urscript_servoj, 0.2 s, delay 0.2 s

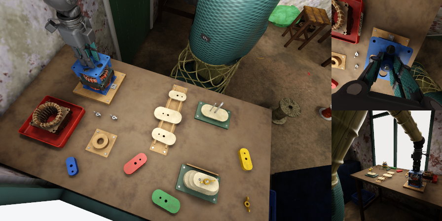R joints 152 5 11 93 -11 -61 80, 770 -174 165, 0 0 -100, -92 -40 0, 27. Torso joints 407. Camera 938 293 642, -38 -23 -89, -66 75 9
servoj([2.6599, 0.0955, 0.1932, 1.6217, -0.2006, -1.0690, 1.3910])
rq_move(194)
set_torso([0.407])

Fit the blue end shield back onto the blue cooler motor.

servoj([2.6379, 0.0906, 0.1852, 1.6470, -0.2006, -1.0185, 1.3906])
rq_move(255)
